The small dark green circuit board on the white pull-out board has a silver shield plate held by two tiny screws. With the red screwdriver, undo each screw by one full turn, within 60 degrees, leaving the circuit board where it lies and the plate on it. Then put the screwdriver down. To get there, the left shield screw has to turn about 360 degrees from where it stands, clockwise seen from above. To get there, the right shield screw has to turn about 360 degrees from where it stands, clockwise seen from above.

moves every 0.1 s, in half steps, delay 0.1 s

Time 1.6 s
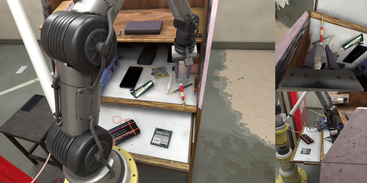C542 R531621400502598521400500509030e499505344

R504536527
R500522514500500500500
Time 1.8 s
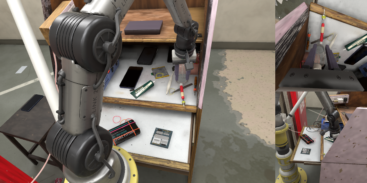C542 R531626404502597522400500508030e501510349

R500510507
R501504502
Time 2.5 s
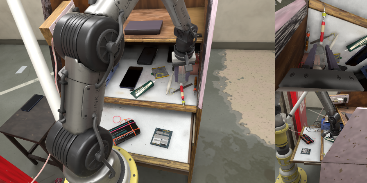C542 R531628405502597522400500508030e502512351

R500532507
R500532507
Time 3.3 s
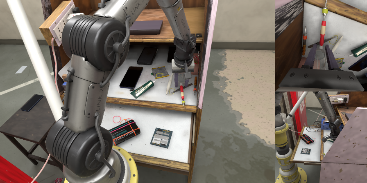C542 R531638407502597522400500508030e505519356

R500500500
hold
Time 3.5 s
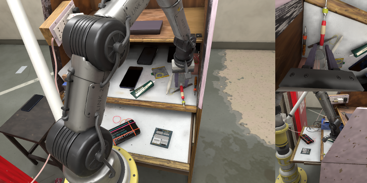C542 R531638407502597522400500508021e505519356

hold
hold
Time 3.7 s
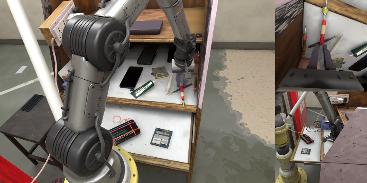C542 R531638407502597522400500508014e505519356

hold
R501486497
R499468491
R488452482
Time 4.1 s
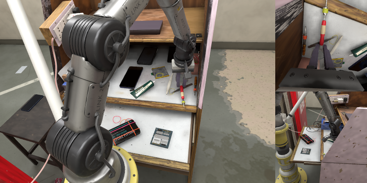C542 R531637407502597522400500508014e504518355

R471444469500494500500
R449452457501466502500
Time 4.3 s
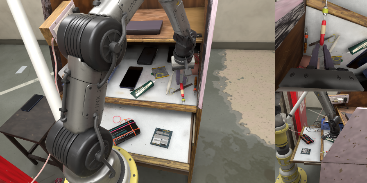C542 R530631405502597523400500508014e503514352

R428468447501438502500
R415476439503428501500
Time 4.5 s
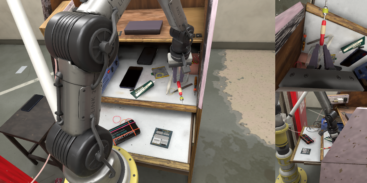C542 R525626400499597523400500496014e499508347

R407476435502428503500
R405478431502428503500
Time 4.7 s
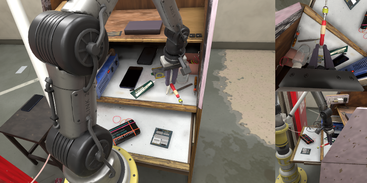C542 R515623394493597523405500469014e495504342

R407480430501428502500
R415488432502424503500
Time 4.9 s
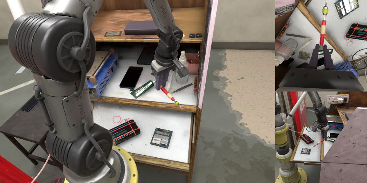C542 R505620386486597521417500445014e490501336

R427498436503420508500
R442508440501420512500
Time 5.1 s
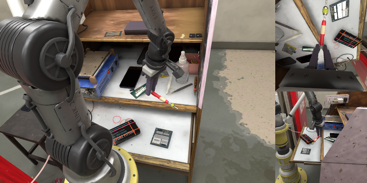C542 R495619378479596517436500423014e486498332

R455514444501420512500
R457516444501420512500
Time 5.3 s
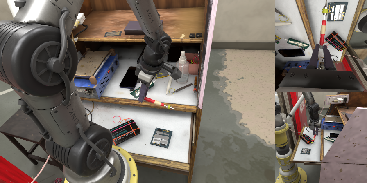C542 R488619371471595510462498407014e485499331

R459518443501420512500
R462518448501420512500
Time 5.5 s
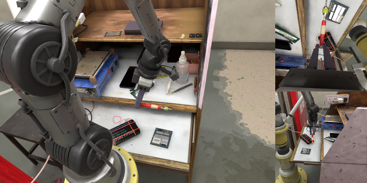C542 R484621365465594500492498400014e485500332

R465520456501420512500
R468528471496420512500e495526554
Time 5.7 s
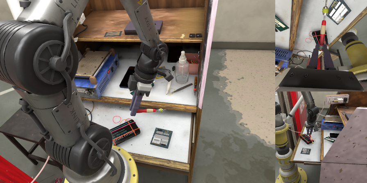C542 R479623359463592489523498403014e485502334

R471538486493424512500
R480540499492436510500
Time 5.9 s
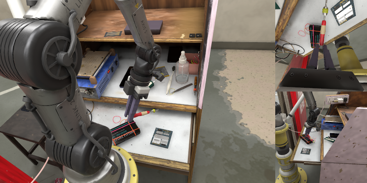C542 R476626356464590477552499415014e484505340

R487534509494450509500
R492522510496466505500
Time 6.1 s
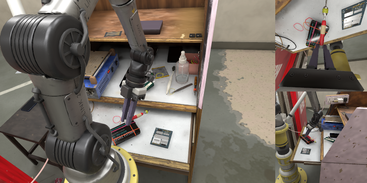C542 R473631355468588465573499431014e483510348

R497512507499480503500
R498506504
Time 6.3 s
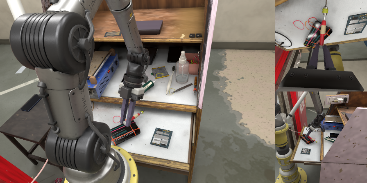C542 R472634356471586458582500442014e481514352

hold
R500500500
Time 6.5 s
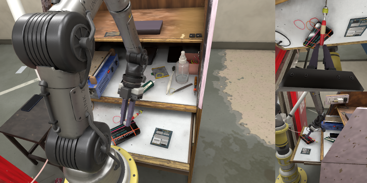C542 R472634357472586458584500445014e481514353

hold
hold
R504502507
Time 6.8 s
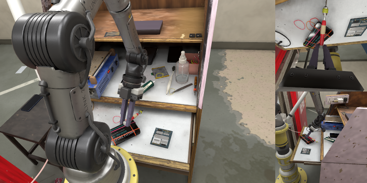C542 R472634357472586458584500445014e481514353

R509504513497500499500
R512504518
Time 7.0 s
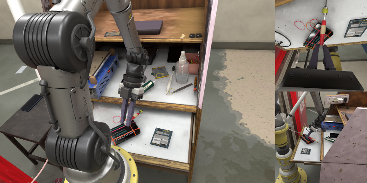C542 R473635358472586458584500445014e481515353

R513502520500500500500
R511492519505500497500
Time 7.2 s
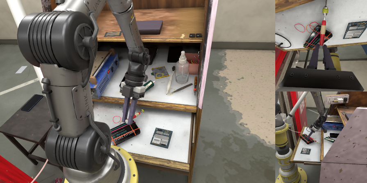C542 R474635360472586457584500445014e482516355

R507480514508500494500
R511468517513500491500
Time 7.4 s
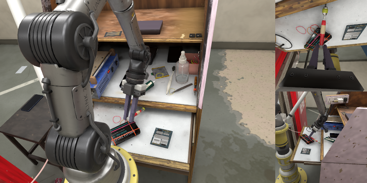C542 R475634362473587459584500445014e482516355

R515460522519500489500
R519456531523498487500
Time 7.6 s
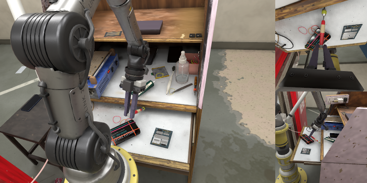C542 R477630364477590464584500445015e481512352

R523454538523498484500
R528458544523500484500
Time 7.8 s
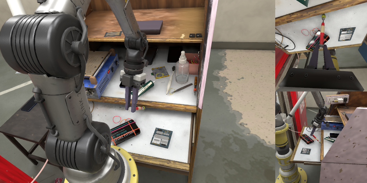C542 R479625367482594472584500446015e479507346

R530466547523500484500
R530474545523500484500
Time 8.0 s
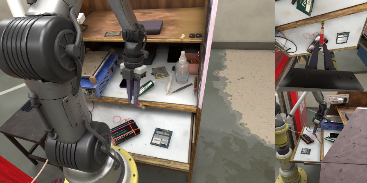C542 R482621372487597480584500445015e478503342

R526482542523500487500
R522488536519500489500
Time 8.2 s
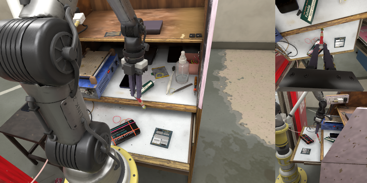C542 R485618377493599489584500445015e477501339

R520492530515500490500
R516498523512500492500
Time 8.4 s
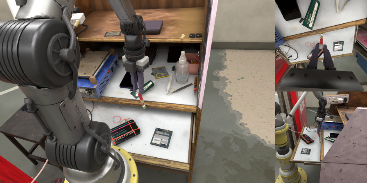C542 R487617381497600495584500446015e476500337

R511500517508500494500
R506500508505500497500
